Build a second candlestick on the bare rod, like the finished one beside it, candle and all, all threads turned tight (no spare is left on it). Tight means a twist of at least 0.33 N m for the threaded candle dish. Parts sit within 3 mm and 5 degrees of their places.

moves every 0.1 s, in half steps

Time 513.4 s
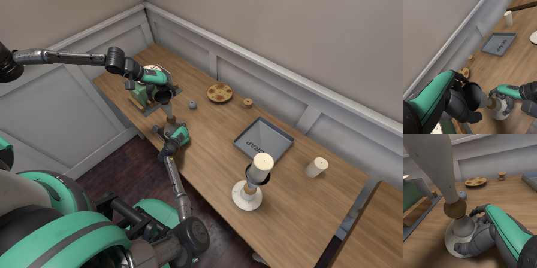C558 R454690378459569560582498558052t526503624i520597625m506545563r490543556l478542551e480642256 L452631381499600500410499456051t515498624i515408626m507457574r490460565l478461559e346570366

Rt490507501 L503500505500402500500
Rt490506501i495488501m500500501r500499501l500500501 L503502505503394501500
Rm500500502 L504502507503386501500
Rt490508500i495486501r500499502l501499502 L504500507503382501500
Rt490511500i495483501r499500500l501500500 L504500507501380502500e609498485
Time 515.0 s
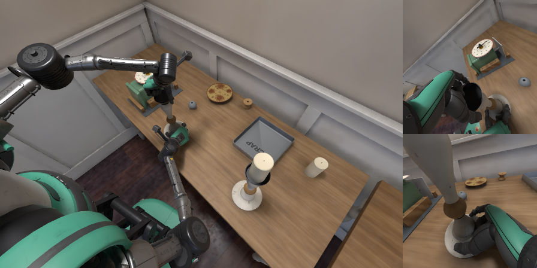C558 R454690378459569560582498558052t526503625i520597625m506545564r490543557l478542551e480642256 L452631381500600500577500436050t515497624i515409626m507457574r490460566l478461559e389572357

Rt491514500i496480501 L501506506500504500500t500494500i500509500
Rt491513500i496481501m500500499 L500506504498508501500t500494500i500499500
Rt490512500 L502504503498516501500t501493500i501503500m500500499
Ri495482501 L502502503500532500500t500486500i501512500m500500497r500500498l501500498e478486510
Rt490511500i495483501 L500502504500556500500t500480499i502521499r500500497
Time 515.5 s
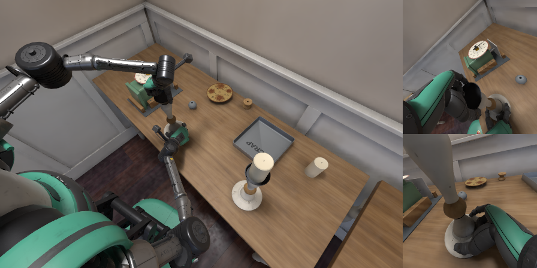C558 R454690378459568560582498558052t526503625i520597625m506545563r490543557l478542551e480642256 L452631381500600500569500427041t517491624i515415626m507457573r490460565l479461559e386571358

L497502504498586501500t499480499m500500497r500500497l501500497e434474525
Rt490510500i495484501 L497502504498608501500t499478498i502520498m500500497r500500497
Rt490509500i495485501 L497504504497618499500m500500497r500500497l500500498e398476527
L497504504497618499500m500500497r500500497l500500498
Rt490508501i495486501 L497504504497620499500
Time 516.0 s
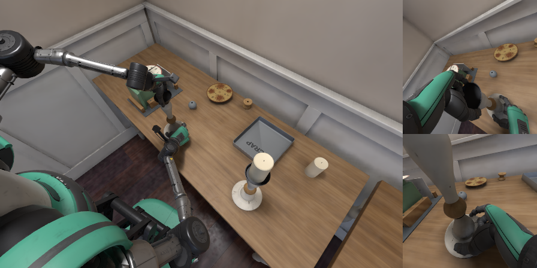C558 R454690378459568560582498558052t526503624i520597625m506545563r490543557l478542551e480642256 L453631381500600500486500401040t517491624i516417626m507457568r490460560l479461555e365566364

Rt490507501i495487501 L498504505497618499500i500518498m500500497r500499497l500499498e400508510
Rm500500501 L498504505497612499500
Rt490509500i495485501 L498504508496606500500t498479498m500500497l500499498e438504500
Rt490512500i495481501 L498504508497598499500m500499498r499499498l500499498
Rt490513500 L499502510497590499500
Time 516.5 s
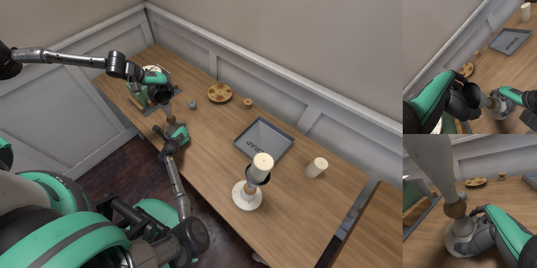C558 R454690378459569560582498558052t526503625i520597625m506545564r490543557l478542551e480641256 L452631381499600501411499455039t517490624i515416626m507456564r490459557l478459552e347568365

Rm500500499 L501502511497586499500
Rt490512500 L503502510497586499500t497481498i501518498m500499499r500498499l500499499e510552506
L503502510497588499500e526560506
Rt490511500i495482501 L504502511496594500500e550552504
R503532496t490510500i495483501 L504502511497606502500t497482498i501516499e580538499
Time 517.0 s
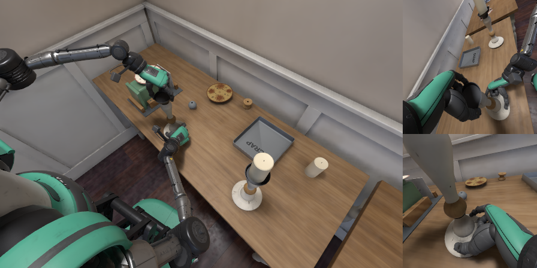C558 R454690378459569560582498558052t526504625i520597625m506545563r490543557l478542551e480642256 L451631381499600501405499530040t517490624i516416625m507455563r490457555l478458551e351579366

L506502510498616501500e609524494
Rt490509500 L507502508497620499500t497483498e630512483
Ri496484501 L507500508497610502500
Rt490508500 L508500507497590502500
Rt490508500i496485501 L507500505498562501500
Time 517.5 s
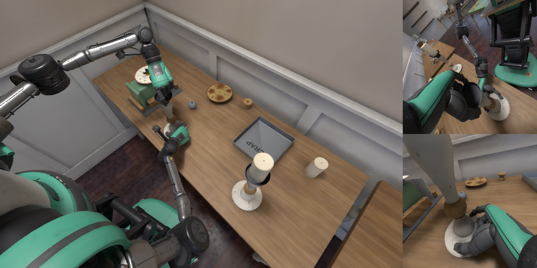C558 R454690378459569560582498558052t526504624i520597625m506545563r490543557l478542551e480642256 L451632382500600500468500595039t517489624i516415625m507455563r490457555l478458551e379582362

Rt489507501i495486501 L506498503498532501500
Rt489506501i495487501m500500501
Rt489505501i495488501m500500502r500499501l501499501
Rt489507500i495486501
Rt490509500i496484501 L503502505
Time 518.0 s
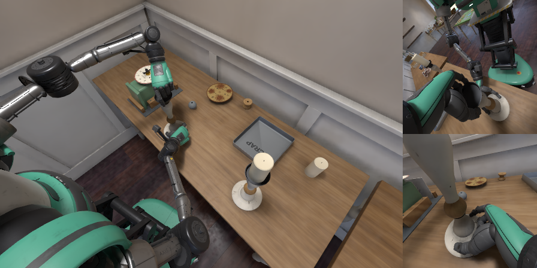C558 R454690378459569560582498558052t526504625i520597625m506545565r490542558l479541552e480642256 L451632382500600500482500598039t517489624i516415626m507455563r490457555l478458551e385582359

Rm500500499r499501499l500500499
Rl500501499 L505502504
hold
Lt498490499i500512499
L508500502500494500500t499498500i500503500
Rt490508500i495485501m500501499r500500499 L508498502500484500500t500501500i500499500
L508500502500462500500t500501500i500499500
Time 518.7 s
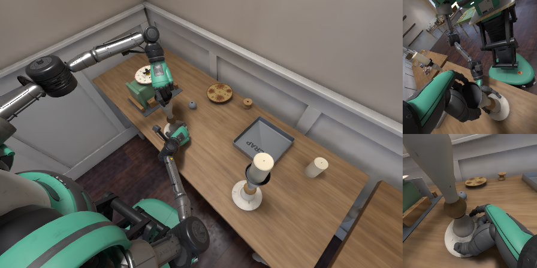C558 R454690378459569560582498558052t526504625i521597625m506545563r490543556l478542551e480642256 L451632381500600500477500597042t517491624i517413625m507455563r490457555l478458551e383582360

L506500503500436500500t500501500i500499500
Rt490507501i495486501 L504502503500412500500t500501500i500498500e391502531
Rt490506501i495487501m500499501r500500501 L501500502499396498500t500506500i499494500m500501503r500501502l500501501
Ri495488501m500499502l500499501 L502500499499388498500t500507500i499495500m500501506r500502506l501503503
Rt490507500i495486501 L503500501501388497500t499505500i499498500m500500506r500501504l500502504e398478506
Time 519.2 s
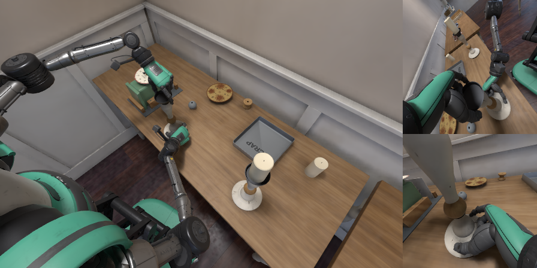C558 R455690378459569560582498558052t526504625i521597625m506545564r490543557l478542551e480642256 L452631382499600501417499555051t516497624i516408625m507456566r490458558l478459552e358582366

Rt490510500i495483501 L504500503501396497500t499501500m500500506r500503504l501501506
Rt490512500i495482501m500500499r500500499l500501500 L504500503501402497500m500501505r500502504
Rt490511500l500501499 L503502501499406498500m500501504l501500504
Rt490510500i495484501 L504500503499408498500r500500502
Rt490509500 L504500503500408500500r500500502
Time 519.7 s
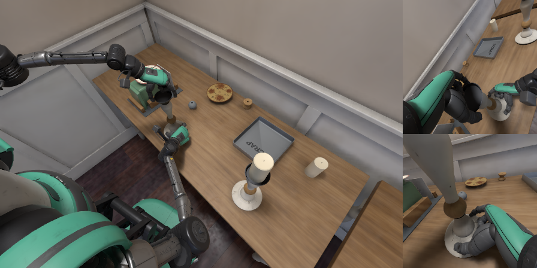C558 R454690378459569560582498558052t526504624i521597625m506544564r490543556l478542551e480642256 L453631381499600500404500473051t515499624i515408625m507457573r490461564l479460559e346574366

Rt490508500i495485501 L503502505500404500500
Rt490507501i495486501l501500500 L503502505502398499500r500499501
Rt490506501i495487501r500500501l501500501 L503502505503392501500r500499501e564490501
Rt490505501i495488501m500500501l501499501 L503500505503390501500
Rt490507500i495487501m500500502r500500501l501499501 L504500507501388502500e598496491
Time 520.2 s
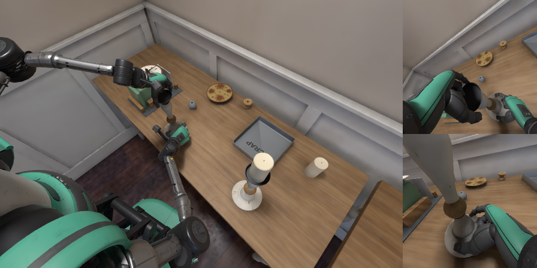C558 R454690378459569560582498558052t526504625i521597625m506544564r490543557l478542552e480642256 L453631381500600500461501408051t515499624i515408625m507457574r490460566l479460559e358571366

Rt490510500i495483501m500500501 L502500508501386502500e603496484
Rt490512500i495482501m500500499r500500499 L500502504501386502500e606506478
Rt490511500l500501499 L501504502501390502500
Rt490510500i495483501 L501502502499406503500
Rt490509500i495484501 L501502502499430503500e560508476
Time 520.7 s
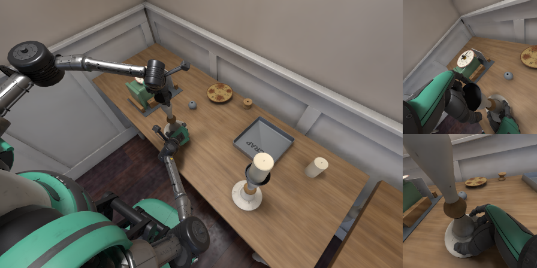C558 R454690378459569560582498558052t526504625i521597625m506544564r490543557l478541551e480642256 L453631382501600501545501411051t515499624i515408625m507457574r490460566l479460559e381573361

Ri495485501m500501499 L502502503498462501500
Rt490508501i495486501 L502502503500486500500
Rt490507501m500500501
Rt490506500i495487501r500500501l500499501
Rt490508500i495486501 L500504504t500495500i500503500
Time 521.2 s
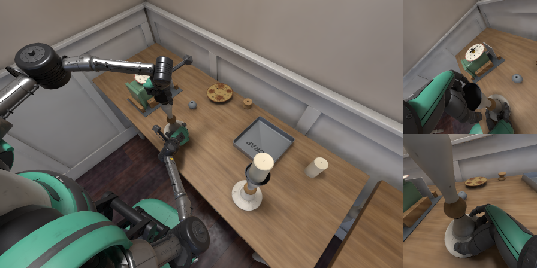C558 R454690378459569560582498558052t526504625i521597625m506545564r490543557l478541552e480642256 L453631381500600501565501424051t515498624i515408625m507457574r490460566l479460559e385573359

Rt490510500i495483501 L497504504498502501500t500494500i500509500
Rt490509500i495484501m500500499r500500499l500501499 L493506504498504501500t500494500i500505500
Rt490508500i495485501 L496504505498508501500t500495500i499500500
Rt490507501i495486501 L500502504500514500500t500495500i500504500
Rt490506501i495487501m500500501l501500501 L500502504500530500500t500487500i501512500m500500498r500500498l500500498
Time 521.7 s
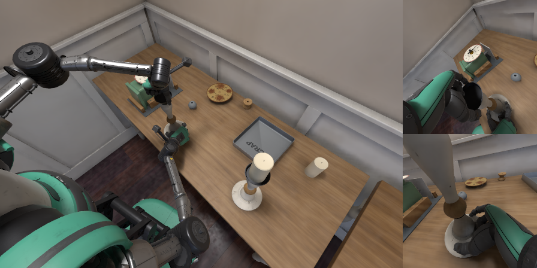C558 R454690378459569560582498558052t526503625i521597625m506545563r490542556l478542551e480642256 L452631381500600501559501419043t516493624i515414625m507457574r490460566l479460559e383573360

Rt490505501i495488501m500500502r500500501l501499502 L498502505500552500500t500480499i502520499m500500497r500500497e454484516
Rt490506500i495487501r500500502 L500502504497580499500t500478498i501520498m500500497r500500497l501500497
Rt490510500i495484501r500500501 L500502504497602499500t500477498i501520498m500500497r500500497e412480523
Rt490511500i495482501m500500499r500500499l500500499 L499502503497612499500m500500497r500500497l501499498
Rm500500498 L499502503497614499500t500478498m500500497r500500497l500500498e399492515
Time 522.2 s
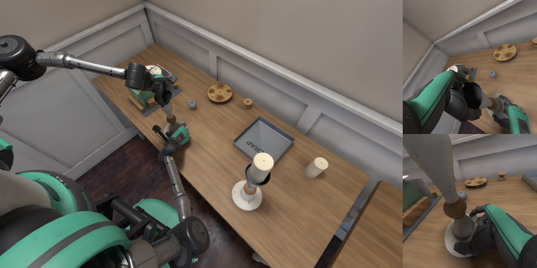C558 R454690378459569560582498558052t526504625i521597625m506545565r490542557l478541552e480642256 L452631381500600500484500401040t517491624i515416625m507456568r490460561l479460555e366569365

Rt490510500i495483501r500501498l500501499 L499504503497614499500t499479498m500500497r500500497l500500498
Rt490509500i495484501l500501499 L499504503497612499500
Rt490508500i495485501 L499504503496606497500t498480498m500500497r500499497l500499498e427510500
Rt490507500i495486501 L500504504496600497500e451504498
Rt490506501i495487501r500500501 L500502504497594499500
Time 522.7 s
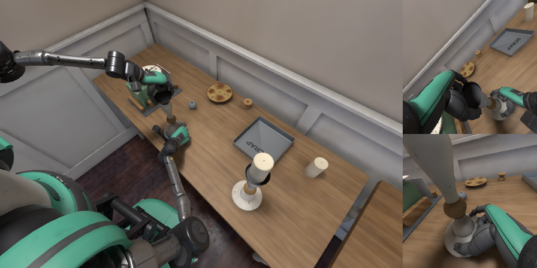C558 R454690378460569561582498558052t526504624i521597625m506545563r490543556l478542551e480642256 L452631381500600500412500453039t519490624i514415625m507456564r491459557l479459552e347570366

Rt490505501i495488501m500500501r500499501l501499501 L500502504497590499500t496482498i503519498m500499498r499499499l500499499
R502532495i495489501m500500502r500499502l501499502 L503502505496584497500l500499499
Rt490506500i495487501m500499503 L502502503496566497500t494483498i503519499m500499499r500499499
Rt489510500i495484501m500500501 L501498506497548499500i502517499r500498499e513534502
Rt489511500i495482501m500500499r499500499l500500499 L502498508499538498500t490487499i502514500
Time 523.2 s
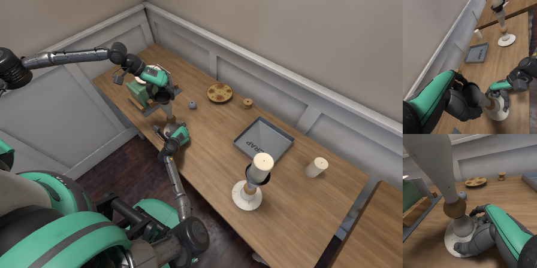C558 R454690378460568561582498557052t526504625i520597625m506544565r490542558l478541553e480642256 L452632381500600499400500508038t521489624i514416625m507455563r490457556l478458551e347577366

Rm500501498r499501498l500501499 L505498509499536498500t490489499i503513500e519530501
Rt489509500i495484501l500501499 L504498507498534501500t490490499i503512500
Rm500500499 L504498503498534501500t494489499
Rt489508500i495485501m500500499 L504498503498536501500t494487499i502514499
Rt489507500i495486501 L503498505500538500500t494485499i502515499
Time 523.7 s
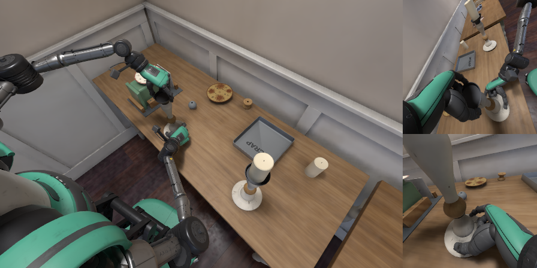C558 R454690378460568561582498557052t527504624i520597625m506545563r489543556l478542552e480642256 L451632381500600499407500536039t518490624i515417625m507455563r490457556l478458551e351583366

Rt489506500i495487501 L504498507498538501500t494486499i502513499
Rt489504501i495488501m500500501r500499501l501499501 L505498509498540501500t493487499i502511500
Rt489503501i495489501m500499503r500499502 L506498506498540501500t491488499
Rt488502501i495490501m500499504r500499503l501499502 L506498506500540500500t490489499i501510500
Rt487504500i495488501l500499502 L507500508500548500500t491491499i500506500
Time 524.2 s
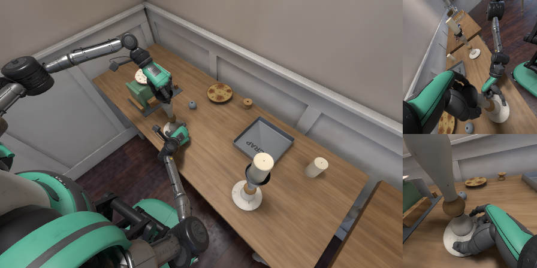C558 R454690378459568561582498557051t529505625i520597625m506544566r490542559l479541553e480642256 L451632381500600499424501564037t518489624i517420626m507455563r490457556l478458551e359585366

Rt487508500i496484501m500500501l500500501 L508500510498574501500t493494500i500503500e592492485
Rt487511500i495481501m500501498r500501498l500501499 L507500508498594501500e624482477
Rt488509500i495483501m500500497l501501498 L507496505498590501500t494490499i500509499e625480465
Rt489507500i495485501m500500497r500501497l500501498 L508496502499570503500t495482498i500514499e601486460
Rt489506500i495486501 L506496499501538502500t497478497i501519498
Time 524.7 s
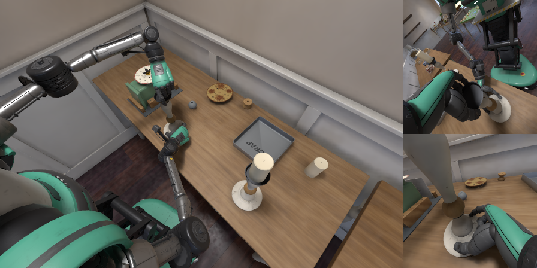C558 R454690378460568561582497557051t526504624i520597625m506544564r490543557l478542552e480642256 L452632382499600498479502598040t516491624i515417625m507455563r490457556l478458551e383583360

Rt489504500i495488501 Li502518498
Rt489503501i495490501m500500502r500499501l501499501 L502496499501504502500t496481498i502516498
Rt489502501i495491501m500500503r500499503l501499502 Lt496483499i503514499
Rt489501500m500500504r500499504l501499503 Lt496485499i503512500
Rt489502500m500500503r500499503l501499503 L501502502500500500500i502511500
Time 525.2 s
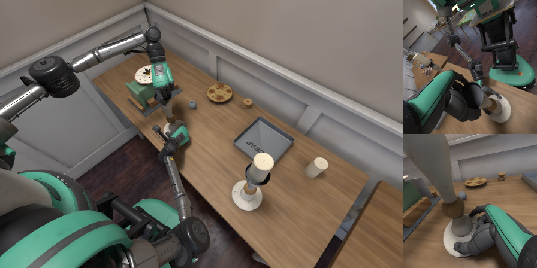C558 R455690378460569561582498558051t526504625i520597625m506544567r490542559l478541554e480642256 L452632382499600498480502598040t516492624i515418625m507455563r490457556l478458551e386582359

Rm500500503 L501502502
Lt496485499
Rr500500501 Li502512499
hold
Rt489503500i495489501 L503500501501500502500t498492500i501506500
Rm500500499r500500499 L503496501501498502500t500499500i500501500
